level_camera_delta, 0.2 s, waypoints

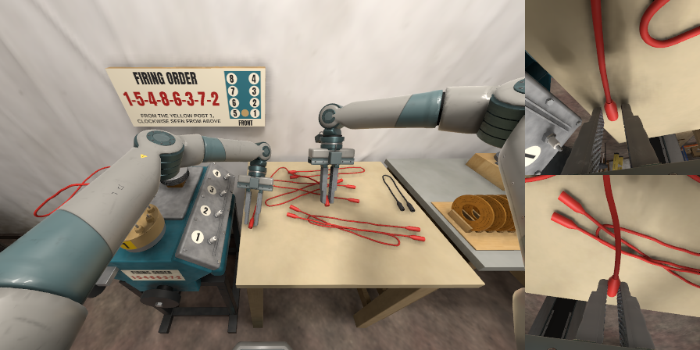R 212 443 398, 0 89 -46, 100 0 1, 14. L -41 555 389, -11 72 -69, 99 0 -16, 25. Base. Head 0 40. Camera 573, 0 65 76, 100 0 0

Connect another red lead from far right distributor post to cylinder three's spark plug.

R500500500500500500486 L500503500501500500500 B500500500 E500500
